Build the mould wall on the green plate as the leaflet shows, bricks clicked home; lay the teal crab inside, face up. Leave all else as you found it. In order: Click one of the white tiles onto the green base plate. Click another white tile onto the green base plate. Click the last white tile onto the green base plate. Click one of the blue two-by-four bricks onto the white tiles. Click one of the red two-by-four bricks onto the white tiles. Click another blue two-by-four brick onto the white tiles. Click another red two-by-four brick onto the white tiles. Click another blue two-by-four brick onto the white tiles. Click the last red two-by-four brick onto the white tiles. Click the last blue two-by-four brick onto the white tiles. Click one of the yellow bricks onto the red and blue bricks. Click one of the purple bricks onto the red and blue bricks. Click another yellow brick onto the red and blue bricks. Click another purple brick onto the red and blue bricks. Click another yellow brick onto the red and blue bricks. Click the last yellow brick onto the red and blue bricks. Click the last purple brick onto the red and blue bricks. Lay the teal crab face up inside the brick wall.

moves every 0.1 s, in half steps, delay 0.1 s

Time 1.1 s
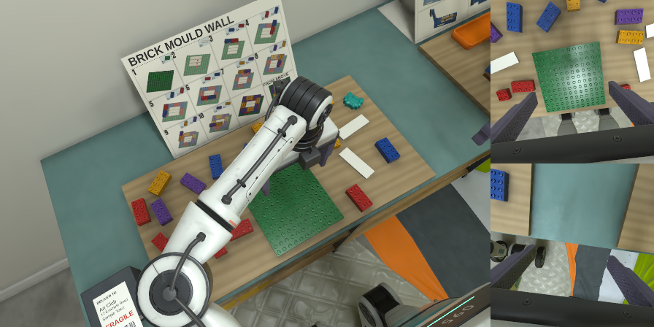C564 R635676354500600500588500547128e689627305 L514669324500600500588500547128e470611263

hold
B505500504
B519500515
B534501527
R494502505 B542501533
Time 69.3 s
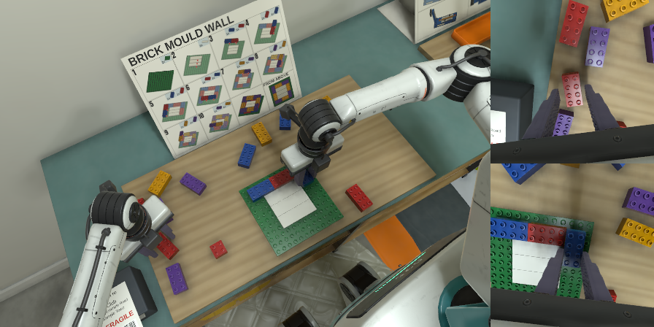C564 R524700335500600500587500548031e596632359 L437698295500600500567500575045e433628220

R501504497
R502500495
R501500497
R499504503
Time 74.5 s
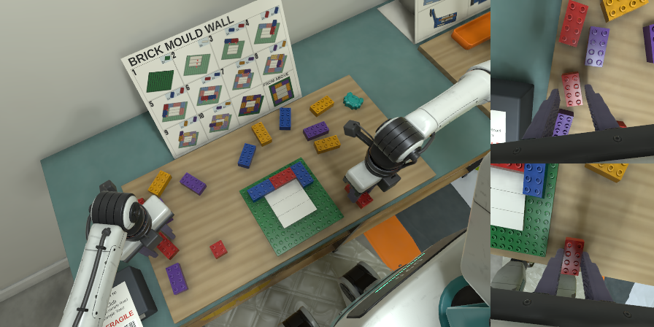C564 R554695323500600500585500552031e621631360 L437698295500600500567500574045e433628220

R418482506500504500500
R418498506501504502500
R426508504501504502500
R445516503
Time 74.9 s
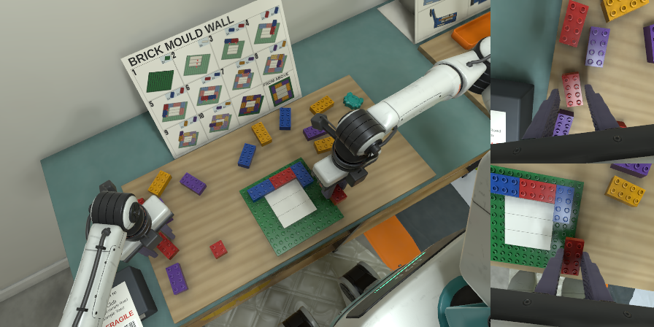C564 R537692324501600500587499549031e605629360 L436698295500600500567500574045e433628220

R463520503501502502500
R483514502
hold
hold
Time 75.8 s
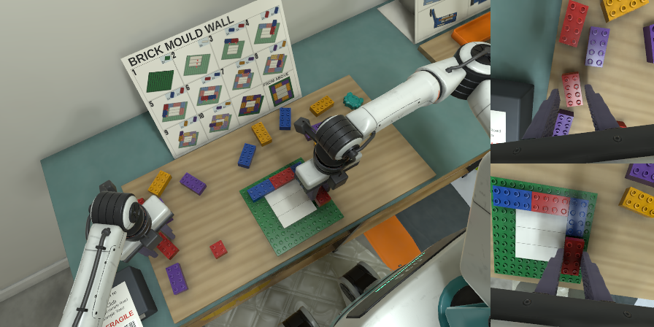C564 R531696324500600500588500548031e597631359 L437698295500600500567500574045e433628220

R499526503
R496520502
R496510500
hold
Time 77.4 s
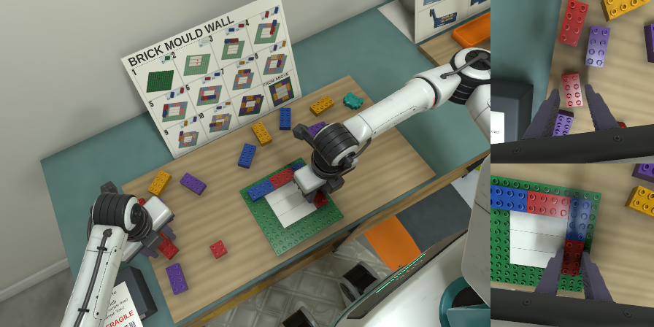C564 R530702325500600501588500548031e597634359 L437700295500600500567500574045e434628220

L500516500
L500510500
hold
hold
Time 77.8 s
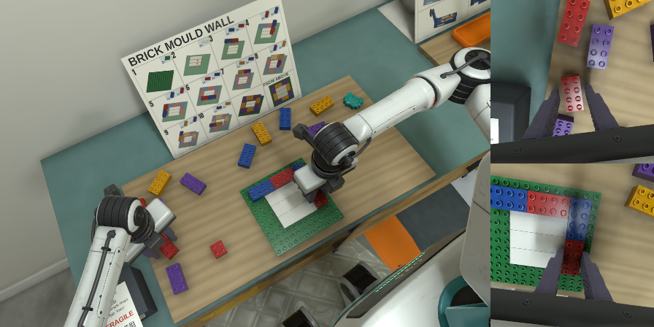C564 R530702325500600500588500548031e597634359 L437703295500600500567500575045e434630220

R500500500500500500515 L502500499500500500460
L502500499500500500460
L500500500500500500460
L498500501500500500461
hold
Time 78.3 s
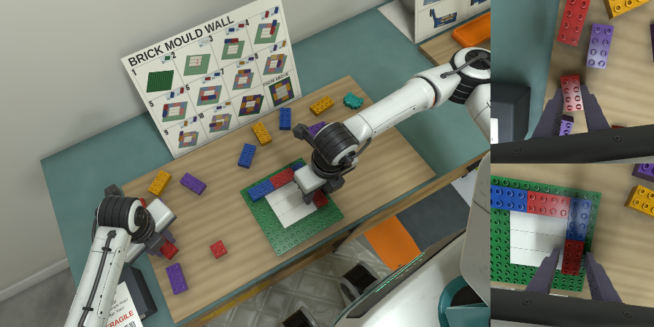C564 R530701325500600500588500548046e597634359 L437703295500600500567500574030e434630220

hold
R500496500 L502496499
R500476500 L502478499
R497454508500502500500 L505456502
R489450541500512500500 L528444511500504500500
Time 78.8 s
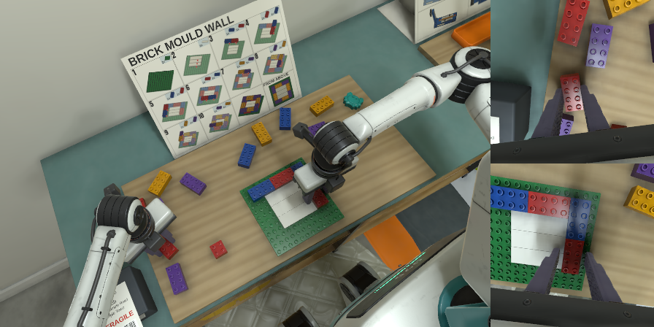C564 R530699325500600500588500548046e597633359 L437701295500600500567500574030e434629220

R479458578500522500500 L555446519500510500500e503472523
R474472599500528500500 L579458527500514500500
R472484604500528500500e498484501 L590472531499514498500
R470494605500528500500 L597486532499514498500
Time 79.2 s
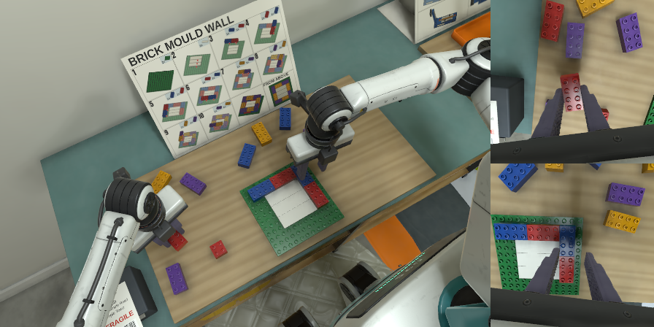C564 R526690339500600500593500536046e598629359 L447690299499600501571500570030e434624224

R470500605502528499500 L598492533500514500500
R471508607503526501500 L597498532500514500500
R470512605503526501500 L595500533499514498500
R470522600503526501500 L595504533501514497500
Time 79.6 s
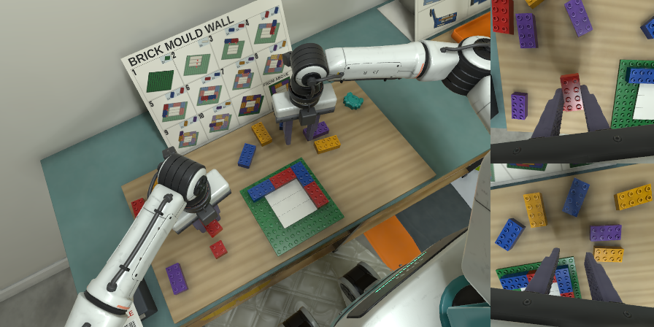C564 R520690362501600499599500516046e595627359 L468688306499600500578501562030e437623238

R473530592503526501500 L595508533501514497500
R481536568503520501500 L592514532502514499500e535500570
R489536541503514501500 L584520529500514500500e537500564
R496524518503508501500 L562526520500510500500
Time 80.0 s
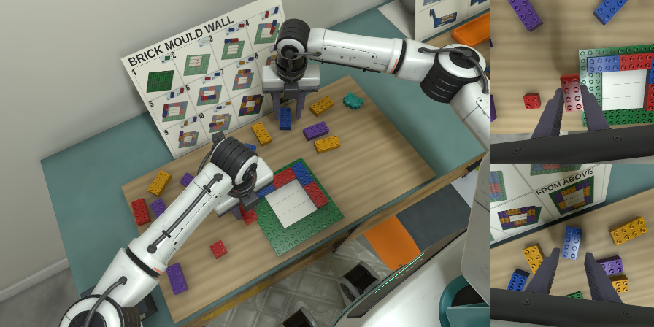C564 R515695381501600499600499498046e585629356 L489690313500600500584500554030e443623253

R498508505 L538528512501506497500
R498500501 L516518505501504497500
hold
hold
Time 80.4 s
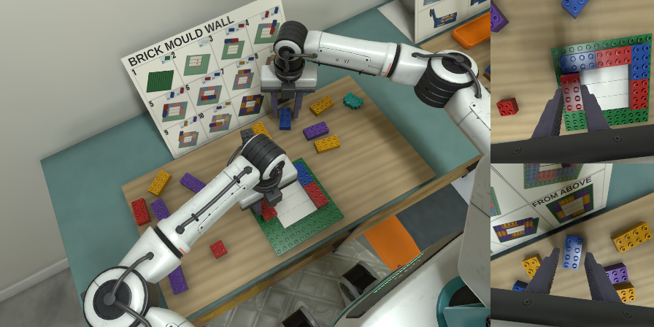C564 R514698383500600500600500494046e584631355 L498695316500600500587500549030e448625260

hold
L499508498
L500516496
L499524498
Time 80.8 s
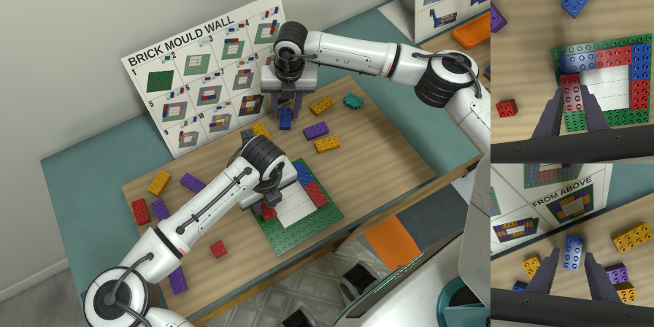C564 R514698383500600500600500494046e584632355 L498696316500600500588500548030e448626260

L499526503
L502520504
L504512503
L502504504
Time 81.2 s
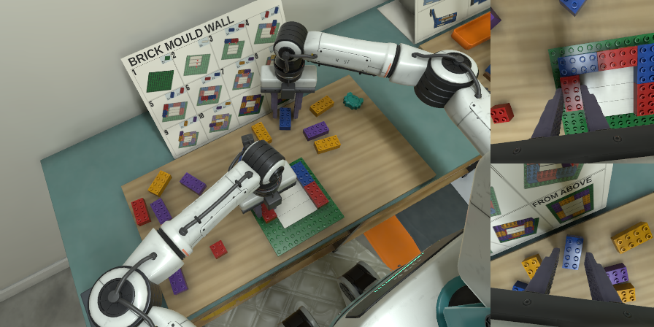C564 R514698383500600500600500494046e584632355 L498701316500600500588500548030e448628260

hold
hold
L499504498
L499518498
L499532498
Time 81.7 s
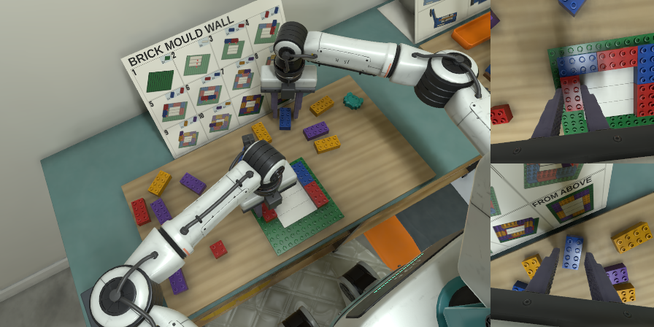C564 R514698383500600500600500494046e584632355 L499701316500600500588500548030e448629261

L499534498
L499530498
hold
hold
R499512503 L499514498
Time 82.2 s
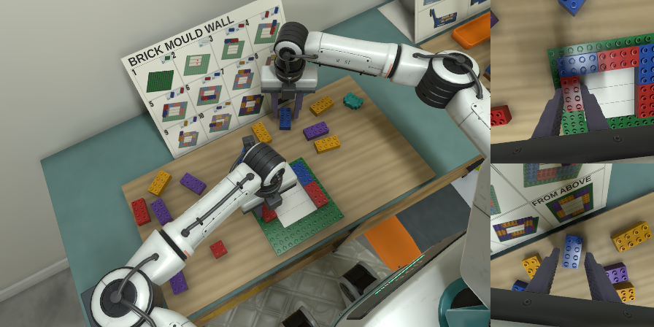C564 R515698383500600500600500494046e584632355 L499702316500600501588500548030e448630261

R499524503 L499502498
R499526503 L499498498
R501518502
hold
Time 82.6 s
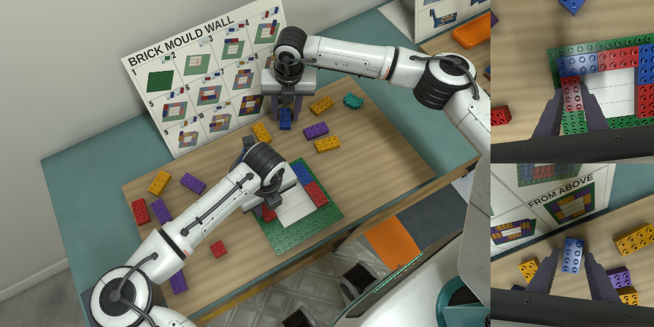C564 R514702383500600500600500494046e584633355 L499702316500600500588500548030e448630261

hold
hold
R499500498500500500460 L500500500500500500515
R499500498500500500460
R500502500500500500460
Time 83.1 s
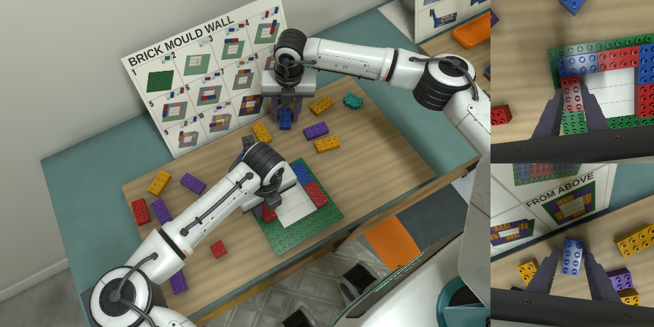C564 R515703383500600500600500494046e584634355 L498702316500600500588500548030e448629261

R500502500500500500467
hold
L500500500
R500488500 L500488500
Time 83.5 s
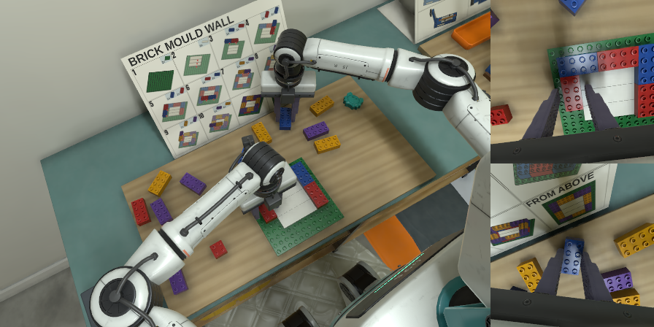C564 R515703383500600500600500494031e584634355 L498701316500600500587500548045e448629260

R500464500 L500464500
R497446481500496500500 L479450499500500500493
R495442446500488500500 L444452499500502500500e484472472
R492452419500482500500 L413464501500504500500e473480455
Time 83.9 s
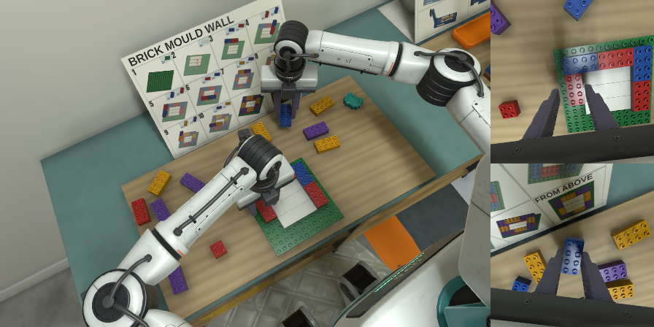C564 R514695380500600500600500496031e585631356 L495694316500600500588500548045e447626259

R490466404500480500500 L400474501e475486455
R490480395499478498500 L397486501498504501500
R490490391497478499500 L395492501
R488490392497480499500 L395494501501504502500
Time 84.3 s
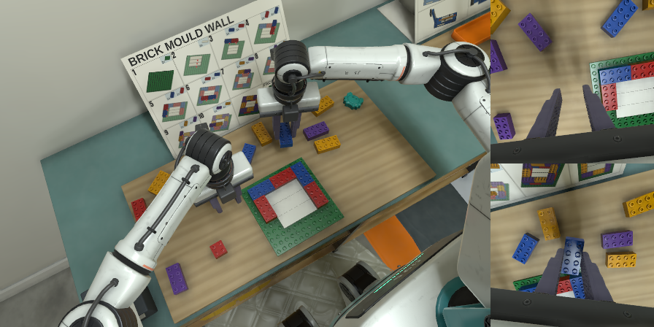C564 R512688359500600501599500512031e587628357 L474689316501600499589500546038e442623250

R488494392497480499500 L394500500501504502500
R488498392499480498500 L394504500501504502500
R489502394500480500500 L395506501
R490504393498480501500 L395508501501504502500e495502491
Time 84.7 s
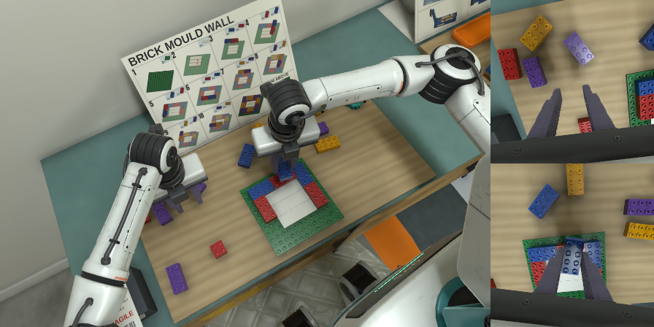C564 R509687335500600501596499527031e582627355 L451689316501600500590499543038e439625243

R490508393497480499500 L395512501e498500496
R490514395499480498500 L398520502501504502500e501502502
R490520400500480500500 L404526501501504502500e503508510
R490524418498482501500 L422530501e505512513
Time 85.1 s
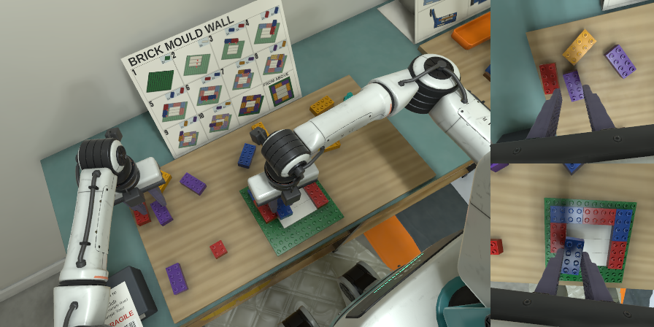C564 R507690312500600501591499541031e573628350 L428692317501600500591499540038e438625242

R494530445498488501500 L450534503499502503500e505518511
R498524470498492501500 L474528502
R498512487 L492514502
hold
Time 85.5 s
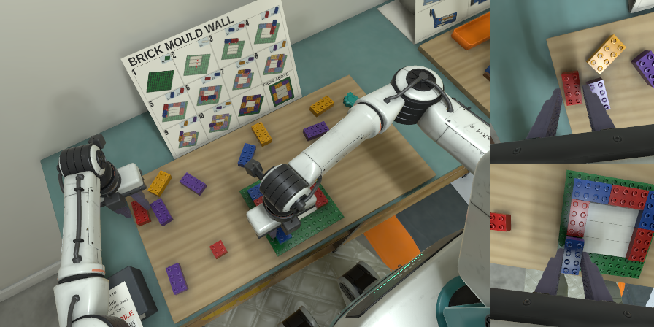C564 R506695302500600500587500549031e567630346 L419698317501600499592500539038e439629245

R500500500
hold
R500504500
R500510500
R500518500
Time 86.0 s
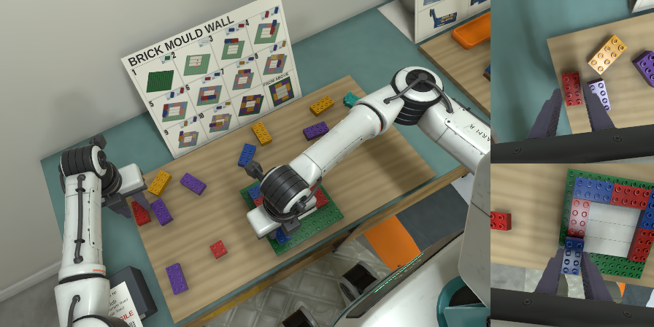C564 R506695302500600500587500549031e566631346 L419698317500600499592500539038e439629245

R498526501
R499524503
R502516504
R503508505
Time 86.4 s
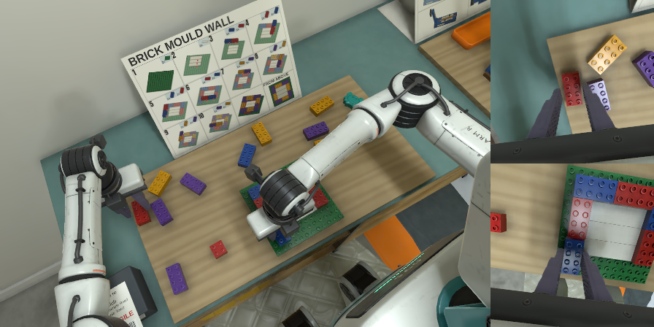C564 R506700302500600500587500549031e567633346 L419698317500600499592500539038e439629245

hold
hold
R500502500
R500512500
R500528500
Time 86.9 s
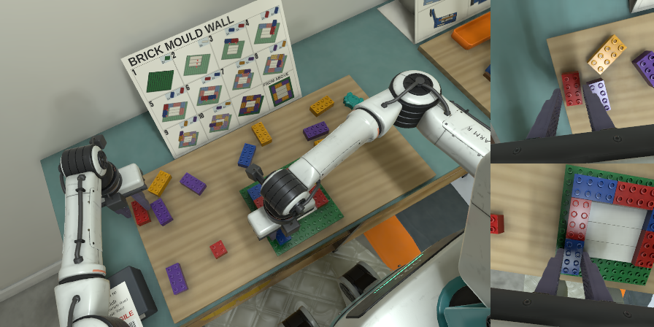C564 R506701302500600500587500549031e567634346 L419698317500600500592500539038e439629245

R500536500
R500530500499500498500
hold
hold
hold
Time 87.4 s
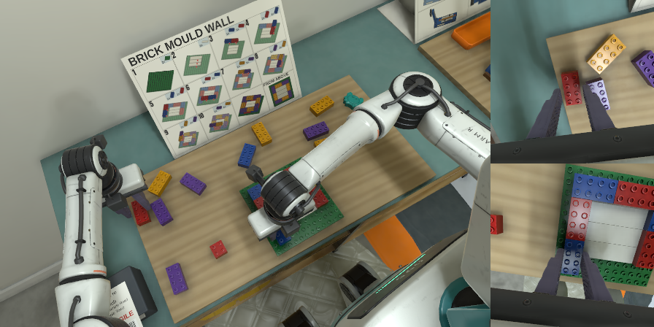C564 R506702302500600500587500549031e567634346 L419698316500600500592500539038e439629245

R500514500
R500502500
R500498500
R502498499499500498515
hold
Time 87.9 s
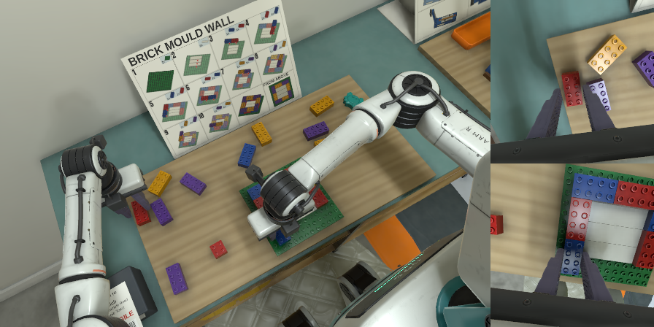C564 R506701302500600500587500549031e567634346 L419698317500600499592500539038e439629245

hold
hold
R499498498 L500502500500498500539
R500480500 L500500500500484500500
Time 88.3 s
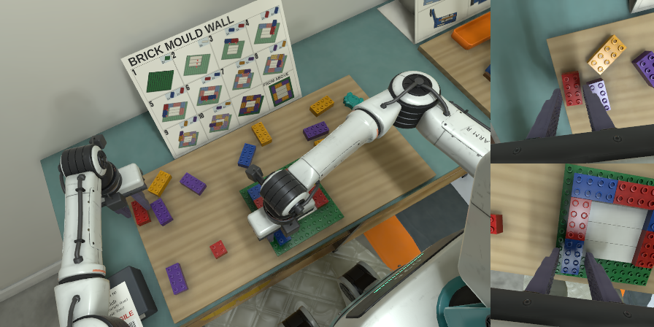C564 R506701302500600500587500549046e567634346 L419698317500600500592500539038e439629245

R501460502500500500540 L498498501500470500500
R506442504500500500540 L500498500500464500500
R513436507500500500533 L500498500500462500500
R519458511 L500498500500462500500
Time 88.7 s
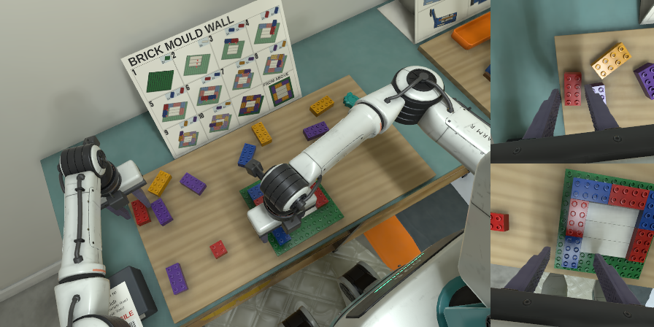C564 R507693302500600500587500549086e567630347 L419698317500600500583500556055e439629245

R522486512 L500498500500462500500
R515500508 L500498500500462500500
L500496500502464499500
Re499500498 L500498500502464499500e499492498
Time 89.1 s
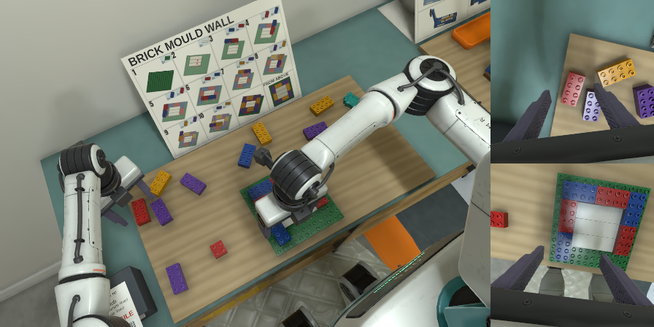C564 R511688305500600500587500549100e571627349 L419697317500600499564500577077e439629245

L500498500500462500500
L500498500500462500500
L501498502500464500500
L500502500500464500500
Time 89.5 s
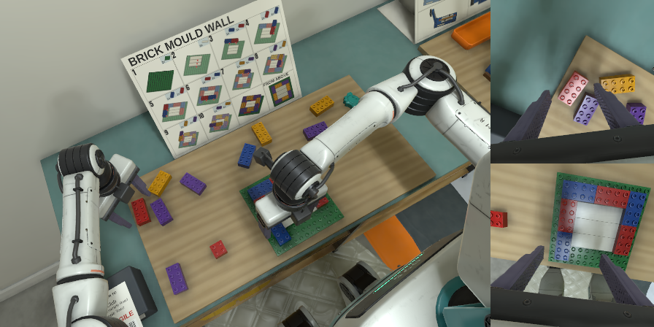C564 R511688304500600500587500549100e571627349 L419697317500600500539500592077e439628244

L500502500500462500500
L500504500500462500500
L500504500500464500500
L500504500500464500500
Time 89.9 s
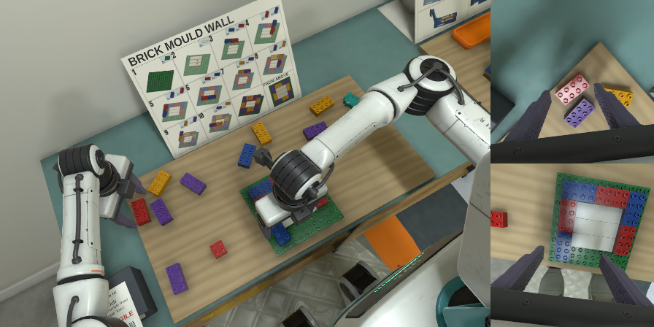C564 R511688304500600500587500549100e571627349 L419697317500600500512500599077e439629244

L500502500500462500500
L500502500500462500500
L500502500500464500500e498496501
L500504500500464500500
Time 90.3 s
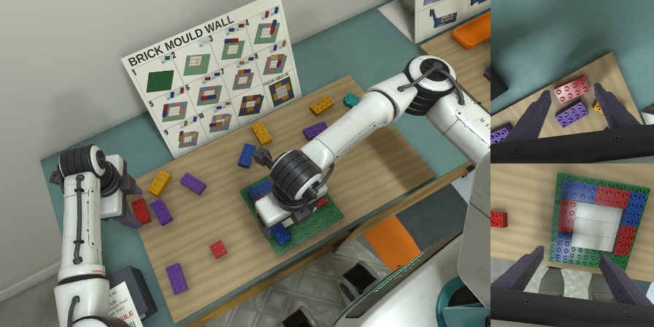C564 R511688304500600500587500549100e571627349 L419698317500600500483500599077e439629244

L500504500500466500500
L500502500500478500500
hold
hold
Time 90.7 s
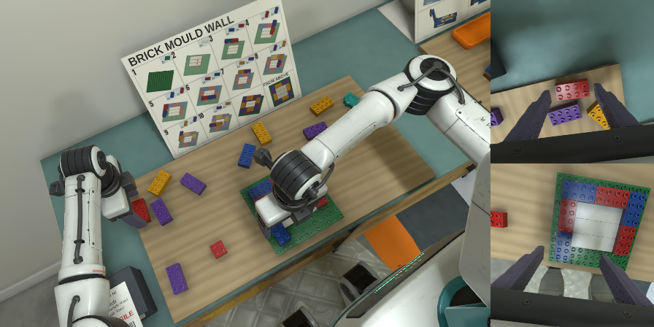C564 R511688305500600500587500549100e571627349 L419698317500600500461500592077e439629245

L500500500
L500504500
L500518500
L500532500
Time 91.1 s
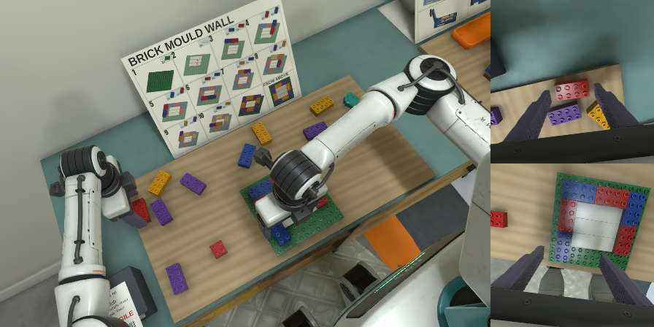C564 R511688304500600500587500549100e571627349 L419699317500600500461500592077e439629244

L500532500
L500524500
L500512500
hold
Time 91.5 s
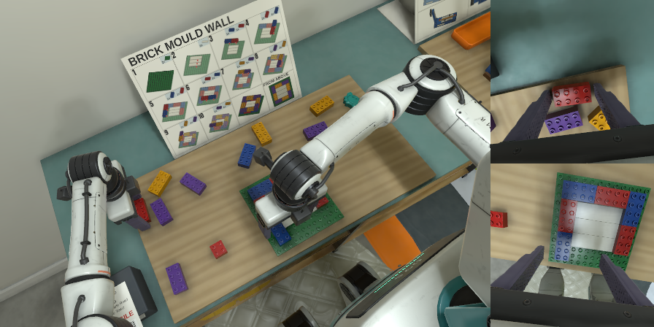C564 R511688304500600500587500549100e571627349 L419705317500600500461500592077e439632245

hold
L500500500500500500460
L500500500500500500460
L500500500500500500460
hold
L500500500500500500460
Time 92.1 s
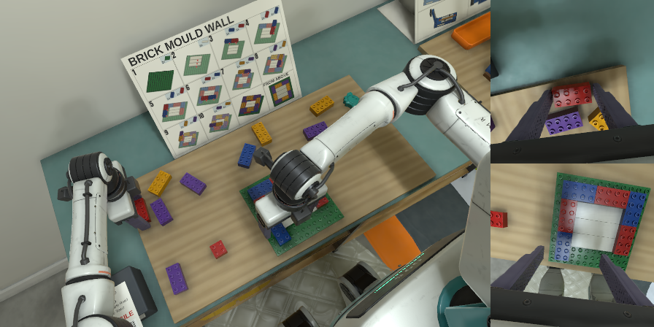C564 R511688304500600500587500549100e571627349 L419705317500600500461500592063e439632245

L500500500500500500490
L500496500500500500490
L500474500500500500490
L500448500
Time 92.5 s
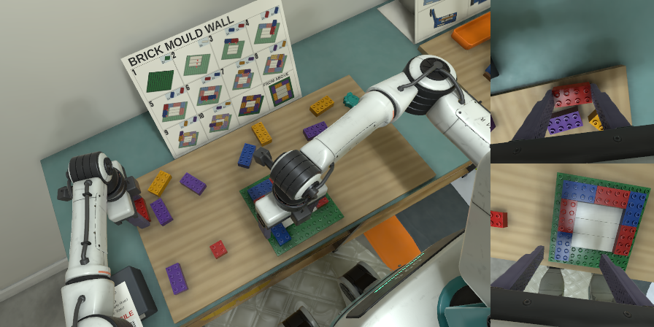C564 R511688304500600500587500549100e571627349 L419704317500600500461500592062e439632245

L500420500e500460500
L505408497e501450497
L530420485e495462476
L560444467e487476457
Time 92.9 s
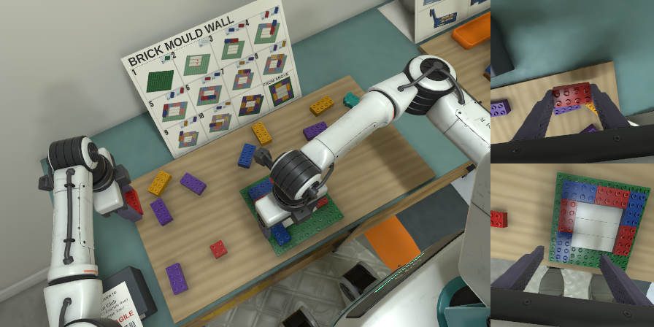C564 R511688304500600500587500549100e571627349 L420687316500600500461499592062e439624244

L578472456
L589500450
L592522451
L587538454
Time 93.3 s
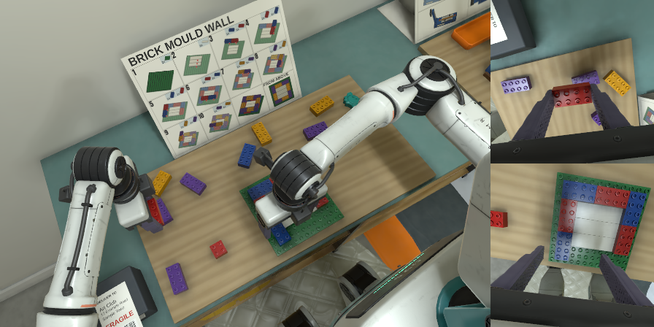C564 R511688304500600500587500549100e571627349 L437683307499600501461499592062e436622233

L567560464
L546576477
L523572488
L507556496e500516500
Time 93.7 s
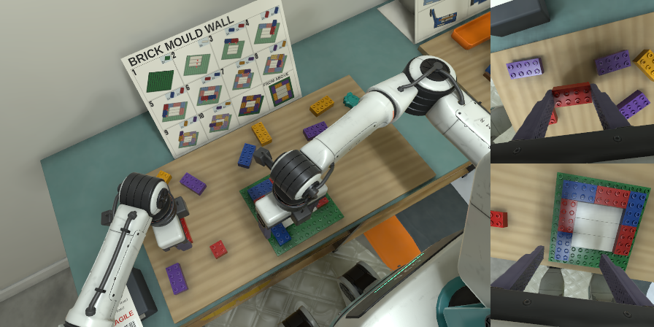C564 R511688304500600500587500549100e571627349 L450696300500600500461500592062e434627227

L502540499
L500528500
L500520500
L498514501
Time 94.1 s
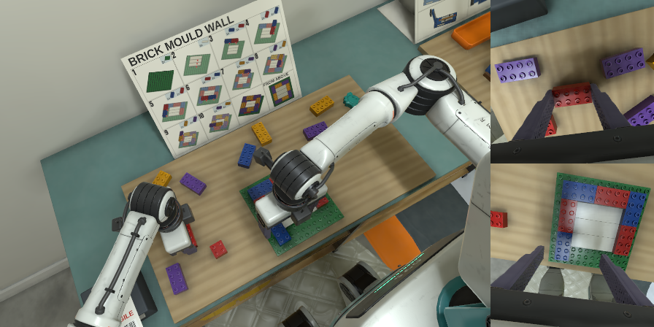C564 R511688305500600500587500549100e571627349 L450704300500600500461500592062e434630227

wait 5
L500500500500500500515
hold
hold
hold
